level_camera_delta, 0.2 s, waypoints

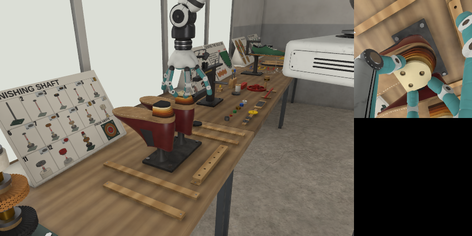R 21 246 868, 0 100 2, -37 2 -93, 45, tips 0 -30 147, 89 -29 145, 18 25 147, -19 25 146, -90 -29 145. Camera 464, 0 37 93, 100 1 0

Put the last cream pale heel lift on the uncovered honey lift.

R502503500500499500485t500509496i500500500m497494498r503493497l500500500
